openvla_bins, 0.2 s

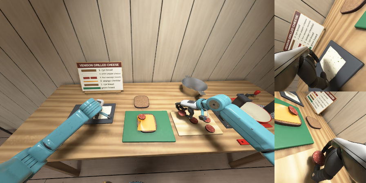R 293 143 598, 0 75 66, -54 -56 63, 28, tips 16 18 107, 16 77 108, 6 44 73. L -251 133 598, -33 68 66, 4 71 -71, 24, tips 16 -20 107, 16 -74 108, 6 -44 74. Base. Camera 553, 0 -76 -66

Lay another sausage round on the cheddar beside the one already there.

104 128 119 128 124 124 72 128 128 128 128 128 128 128 128 128 128 128 128 128 128 128 63 128 128 128 128 128 128 128 128 128 128 128 128
